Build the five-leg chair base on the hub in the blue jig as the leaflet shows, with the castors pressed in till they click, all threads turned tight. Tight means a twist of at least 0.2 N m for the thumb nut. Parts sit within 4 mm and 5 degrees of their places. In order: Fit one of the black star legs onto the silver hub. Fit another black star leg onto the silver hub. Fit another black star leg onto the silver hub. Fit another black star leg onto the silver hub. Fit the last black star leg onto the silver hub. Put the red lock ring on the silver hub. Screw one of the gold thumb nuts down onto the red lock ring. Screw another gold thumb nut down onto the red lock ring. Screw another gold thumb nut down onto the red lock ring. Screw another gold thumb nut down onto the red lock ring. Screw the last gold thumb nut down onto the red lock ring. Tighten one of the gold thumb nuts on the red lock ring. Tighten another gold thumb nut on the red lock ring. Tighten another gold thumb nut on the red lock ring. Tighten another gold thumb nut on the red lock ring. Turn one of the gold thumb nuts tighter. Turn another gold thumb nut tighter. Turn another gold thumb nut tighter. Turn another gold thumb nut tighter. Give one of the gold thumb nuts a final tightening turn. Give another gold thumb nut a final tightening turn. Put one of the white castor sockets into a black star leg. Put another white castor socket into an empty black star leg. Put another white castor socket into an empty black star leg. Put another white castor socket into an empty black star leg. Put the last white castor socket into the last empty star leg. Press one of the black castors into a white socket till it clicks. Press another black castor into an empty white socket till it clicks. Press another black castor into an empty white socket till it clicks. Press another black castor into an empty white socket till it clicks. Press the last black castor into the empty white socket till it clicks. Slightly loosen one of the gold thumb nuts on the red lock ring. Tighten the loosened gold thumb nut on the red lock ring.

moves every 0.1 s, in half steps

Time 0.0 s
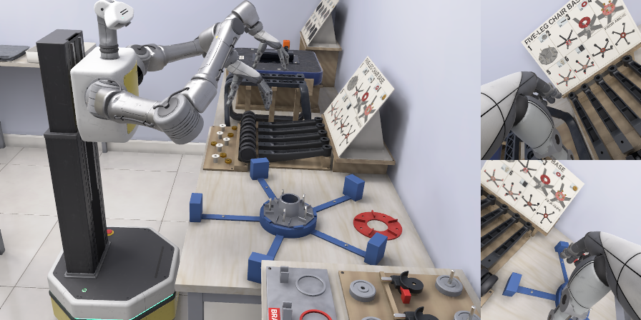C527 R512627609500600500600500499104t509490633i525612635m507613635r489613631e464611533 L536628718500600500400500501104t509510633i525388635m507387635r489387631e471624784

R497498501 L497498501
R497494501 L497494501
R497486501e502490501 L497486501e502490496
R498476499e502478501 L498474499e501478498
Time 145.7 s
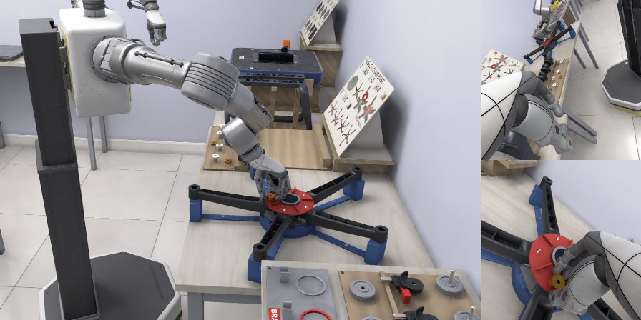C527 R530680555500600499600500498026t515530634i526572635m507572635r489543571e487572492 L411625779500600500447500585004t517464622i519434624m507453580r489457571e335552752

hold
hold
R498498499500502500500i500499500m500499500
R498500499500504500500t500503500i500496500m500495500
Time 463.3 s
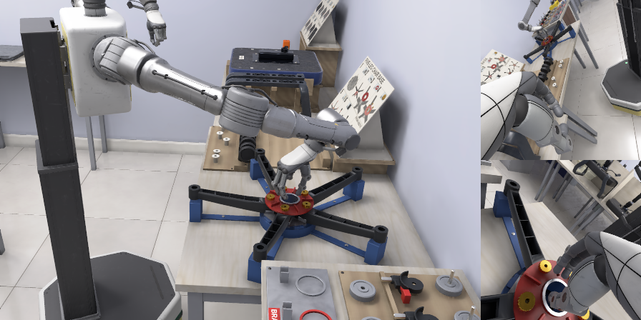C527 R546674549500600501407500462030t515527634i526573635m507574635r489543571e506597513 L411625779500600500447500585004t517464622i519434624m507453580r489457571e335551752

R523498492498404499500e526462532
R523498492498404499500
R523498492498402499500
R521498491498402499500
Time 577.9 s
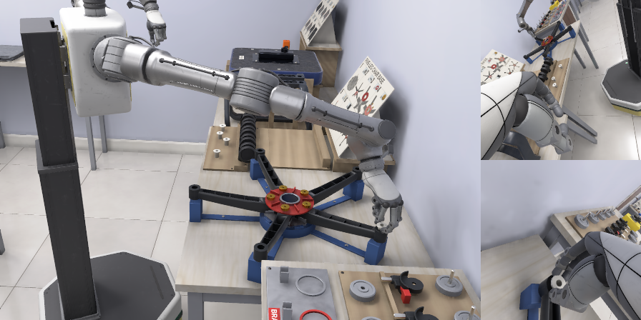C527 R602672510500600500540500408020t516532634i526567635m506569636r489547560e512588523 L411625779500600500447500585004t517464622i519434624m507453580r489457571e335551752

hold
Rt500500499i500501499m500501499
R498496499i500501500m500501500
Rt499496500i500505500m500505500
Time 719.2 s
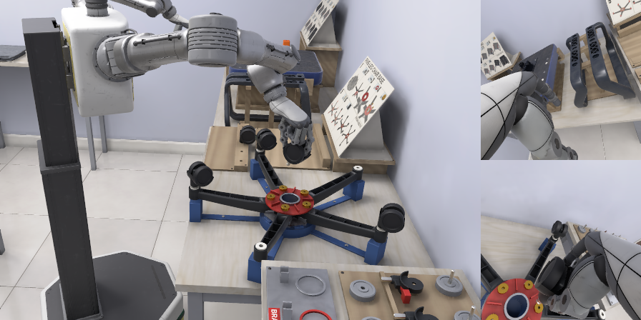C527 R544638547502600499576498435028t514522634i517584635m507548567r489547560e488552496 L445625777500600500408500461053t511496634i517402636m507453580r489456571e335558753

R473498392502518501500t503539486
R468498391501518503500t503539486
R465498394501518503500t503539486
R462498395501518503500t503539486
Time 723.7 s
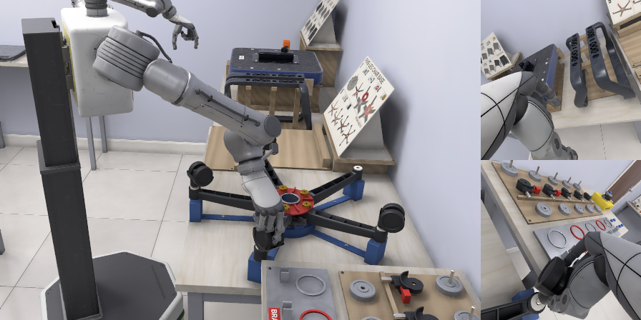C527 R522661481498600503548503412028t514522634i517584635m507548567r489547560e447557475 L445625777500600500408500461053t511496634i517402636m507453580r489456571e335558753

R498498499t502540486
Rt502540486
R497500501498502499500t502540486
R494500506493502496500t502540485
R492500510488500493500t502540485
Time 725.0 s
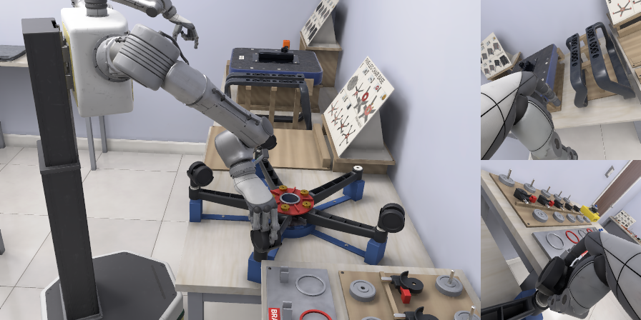C527 R521665485508599487546485413028t514523634i517585635m507548567r489547560e457556477 L445625777500600500408500461053t511496634i517402636m507453580r489456571e335558753

R496514498t502539486
R498516499t502538486
R498514499499500502500t501538487i504460488
Rt504538486
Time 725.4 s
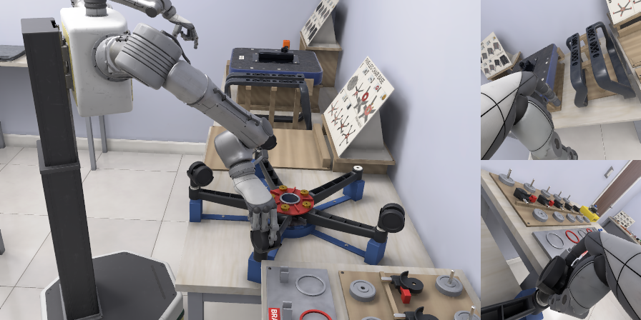C527 R521665485508599486546484413027t514523634i515586635m507548568r489547560e458557478 L445625778500600500408500461053t511496634i517402636m507453580r489456571e336558753

Rt504538486i505460488
Rt504538487
R499510497t504538487
R499502497t504537487
R497496496t504537487
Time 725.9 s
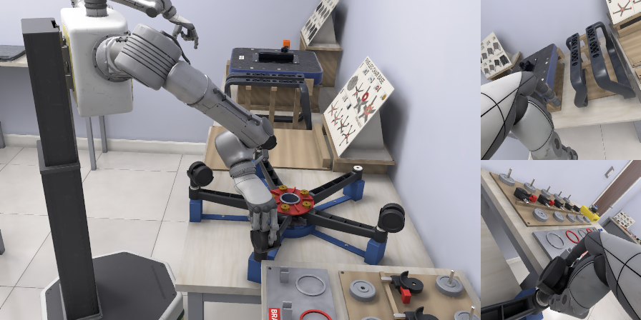C527 R521665485507599486546485413028t514523634i515586635m507548567r489547560e458557478 L445625778500600500408500461053t511496634i517402636m507453580r489456571e336558753

R497490496t504538487
R498488499t504538486i506461489
R498488499t504539486
Rt504540486
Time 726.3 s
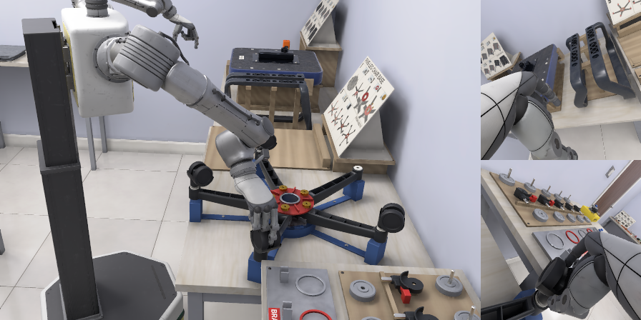C527 R521664484507599487547485413028t514522634i515584635m507548567r489547560e456557477 L445625777500600500408500461053t511496634i517402636m507453580r489456571e335558753

Rt504540485i506463489
Rt504541485
R497492501t502524494i503479496
R497494501t500502500i500498500
Rt500499500i499500500
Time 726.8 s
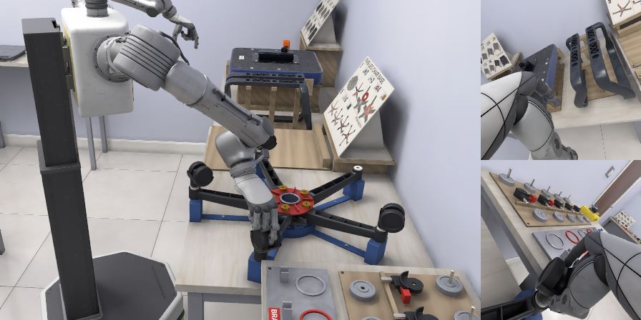C527 R521664484507599487546485413030t514521634i515585635m507548567r489547560e457556477 L445625777500600500408500461053t511496634i517402636m507453580r489456571e335558753

Ri499501500
Rt500500499
Ri500501500
R497498501t499496500i500504500
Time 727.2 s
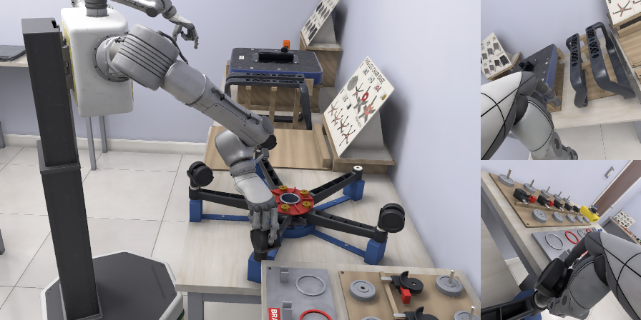C527 R521664484507599486546485413032t513519634i514587635m507548567r489547560e456556477 L445625777500600500408500461053t511496634i517402636m507453580r489456571e335558753

Rt498491500i501508500m500499506r500498505
R497486501t498489500i502511500
R498466499t498489500i501510500m500501508r500499506
R499444506501498498500t499492500i501507500m500500507r500499506
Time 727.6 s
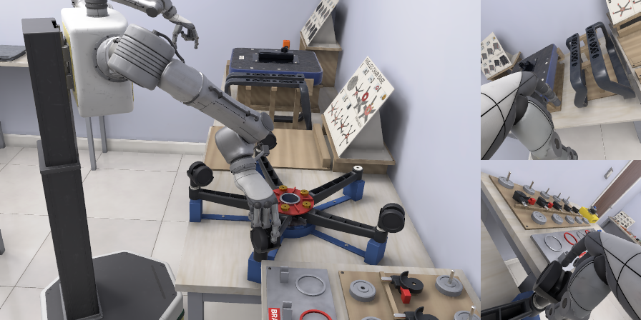C527 R521662485507599486547485413046t512510634i515596635m507547573r489545565e453556476 L445625777500600500408500461053t511496634i517402636m507453580r489456571e335558753

R506424522501496498500r500499505
R516426545500494500500i501500500m500499504r500499504
R529452575500488500500i500498500
R538476596499486502500i500497500
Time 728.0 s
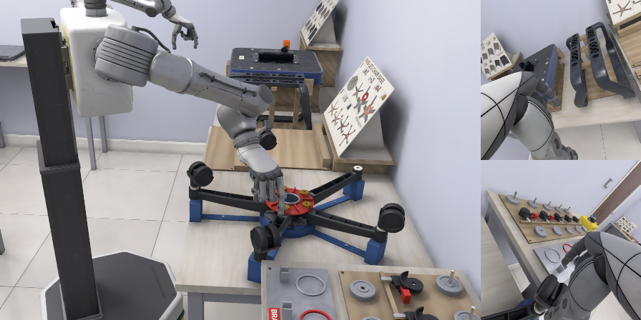C527 R523647491509599487550484415053t511504634i516600635m507547579r489544571e450555476 L445625777500600500408500461053t511496634i517402636m507453580r489456571e335558753

R541492605499484502500
R541498605500484500500
R539500604502484501500
R538498605502484501500
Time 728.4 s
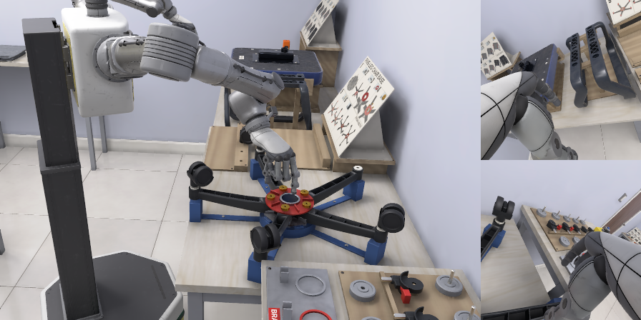C527 R534646517509599488561485422052t511504634i516598635m507547580r489544571e469555483 L445625777500600500408500461053t511496634i517402636m507453580r489456571e335558753

R538498605501484498500
R538498605501484498500
R533500605502484501500e584496567
R530500608502482501500
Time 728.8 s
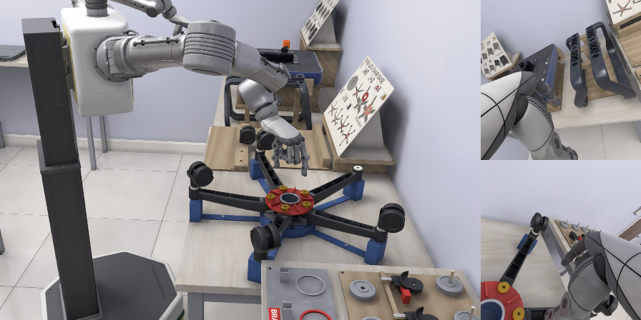C527 R542646540511599489569485429052t511504634i516598635m507547580r489544571e488555496 L445625777500600500408500461053t511496634i517402636m507453580r489456571e335558753

R523498608500482500500
R516498607500484500500
R511498609503484499500
R503498611503482499500
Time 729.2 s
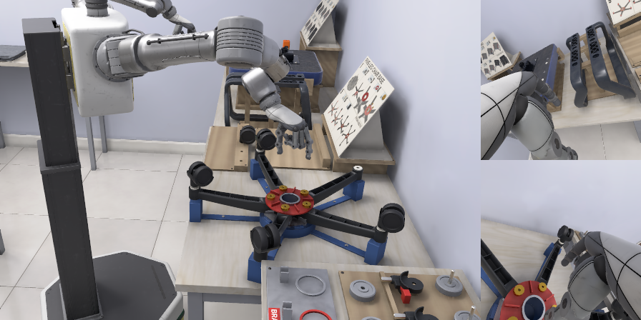C527 R546646564512599491578485439052t511504634i516598635m507547580r489544571e503556512 L445625778500600500408500461053t511496634i517402636m507453580r489456571e335558753

R497498610500482500500
R489498611500482500500e550502591
R483498609503482499500e543502592
R474498609503482499500
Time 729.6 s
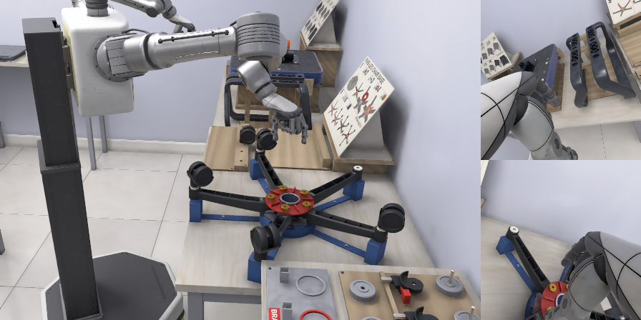C527 R544646588513599492585485449052t511504634i516598635m507547580r489544571e514556530 L445625778500600500408500461053t511496634i517402636m507453580r489456571e335558753

R469500606502484501500
R465500604500484500500
R465498604502482501500
R464498603502482501500
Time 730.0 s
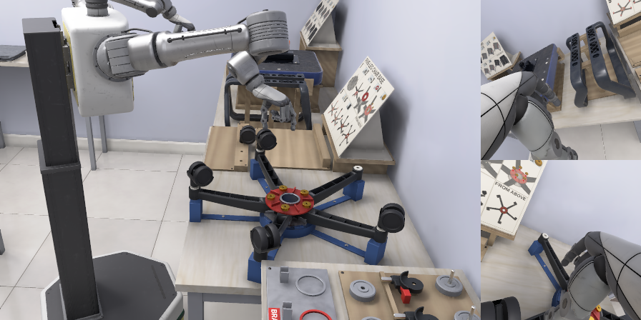C527 R538646612513599494591485460052t511504634i516598635m507547580r489544571e520558550 L445625778500600500408500461053t511496634i517402636m507453580r489456571e335558753

R464498603502484501500
R462500602500484500500
R462500602502482501500
R463498605502482501500
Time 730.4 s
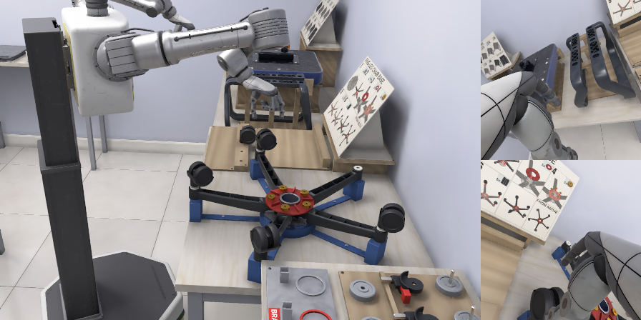C527 R530646635513599496595486472052t511504634i516598635m507547580r489544571e522560571 L445625778500600500408500461053t511496634i517402636m507453580r489456571e335558753

R464498603503484499500
R464498603503484499500
R462498602502482501500
R462500602502482501500
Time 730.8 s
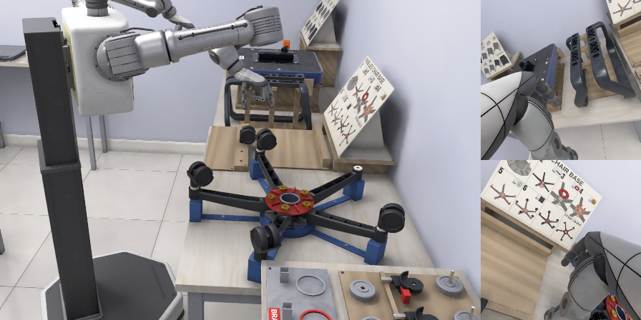C527 R522646658513599497598486484052t511504634i516598635m507547580r489544571e519562591 L445625778500600500408500461053t511496634i517402636m507453580r489456571e335558753

R465502602503484499500
R468512592503484499500
R473534574503486499500
R482552549503492499500
